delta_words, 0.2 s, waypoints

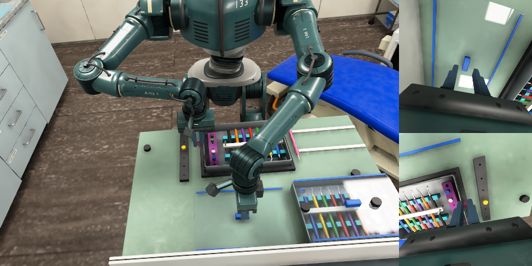R -60 706 630, 0 100 0, -100 0 -4, 11. L 63 737 404, 0 100 0, -1 0 100, 34. Base. Camera 1647, -6 72 69, 100 8 0

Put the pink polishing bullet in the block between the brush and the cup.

R right 36 down 13 away 24 tipaway 0 close 10 L right 0
